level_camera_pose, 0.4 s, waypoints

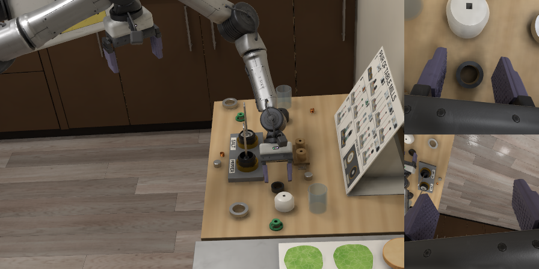R -222 664 1273, 0 100 0, -89 0 -45, 94. L 90 1237 1518, -2 71 -70, -100 0 3, 58. Base. Camera 2127, -6 57 82, 99 11 0
R444666568500600500411500455094 L522809629498571430400500503058 B500500500

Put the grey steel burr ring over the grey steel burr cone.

L522815629495571430400500507058
